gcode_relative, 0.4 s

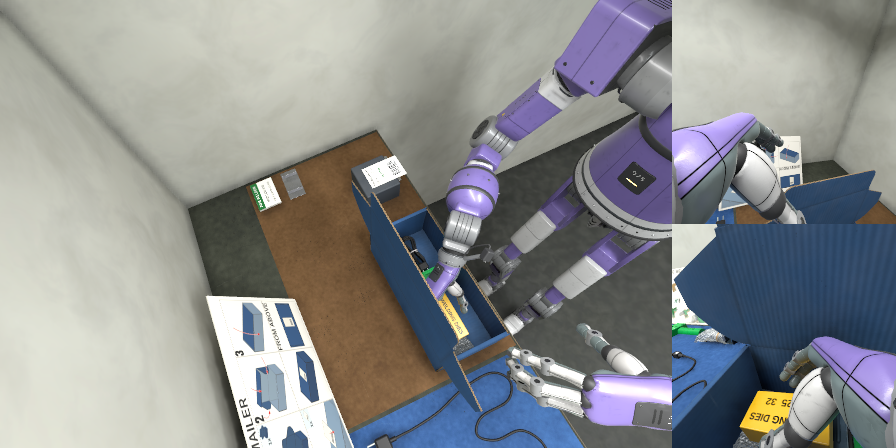R 482 -6 96, 6 64 -76, 100 -9 0, 68, tips 15 3 124, 22 86 126, 4 85 126, -12 86 122. L 496 131 475, -2 -77 -64, -95 21 -22, 96, tips 15 12 123, 21 -106 124, 4 -106 125, -13 -107 122. Base. Camera 737 78 1020, -16 -43 -89, -84 52 -10

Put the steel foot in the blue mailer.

T1 G91 G1 X-10.7 Y-9.0 Z68.0 A-0.3 B0.3 C-2.7 S72.3
T1 M100 (thumb) -0.1 3.7 0.1
T1 M100 (index) -1.0 -0.4 0.1
